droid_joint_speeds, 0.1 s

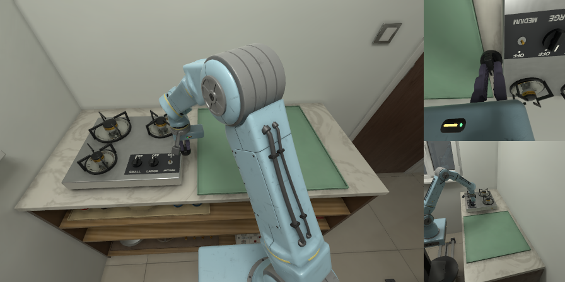R joints -31 31 0 102 -15 56 9, 490 261 1012, -1 -1 -100, -13 99 -1, 10. Torso joints 553. Base. Camera 19 180 1541, 68 -4 -73, -5 -100 0

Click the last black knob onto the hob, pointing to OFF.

[-0.36, 0.18, -0.07, -0.36, -0.01, 0.23, 0.56, 1.00, 0.000, 0.000, 0.000, 0.00]
